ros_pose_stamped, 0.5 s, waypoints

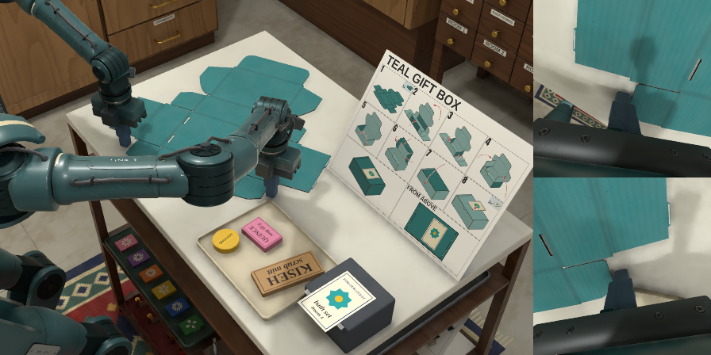R 538 -319 14, -1 0 -100, 34 -94 0, 0. L 413 31 15, 0 0 -100, 35 -94 0, 0. Base. Camera -211 -1088 1108, 49 52 -70, 72 -70 -1
right_pose: {position: {x: 0.5378, y: -0.3186, z: 0.0139}, orientation: {x: 0.985, y: 0.174, z: -0.004, w: 0.002}}
right_gripper: {position: 0.0000}
left_pose: {position: {x: 0.4132, y: 0.0306, z: 0.0149}, orientation: {x: -0.984, y: -0.177, z: 0.000, w: 0.001}}
left_gripper: {position: 0.0000}
base: {forward: 0.0000, left: 0.0000, turn_left: 0.000}

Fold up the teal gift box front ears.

right_pose: {position: {x: 0.5380, y: -0.3185, z: 0.0082}, orientation: {x: 0.985, y: 0.174, z: -0.004, w: -0.001}}
left_pose: {position: {x: 0.4137, y: 0.0297, z: 0.0084}, orientation: {x: -0.984, y: -0.177, z: -0.001, w: 0.001}}
left_gripper: {position: 0.0003}
base: {forward: -0.0001, left: -0.0001, turn_left: 0.000}
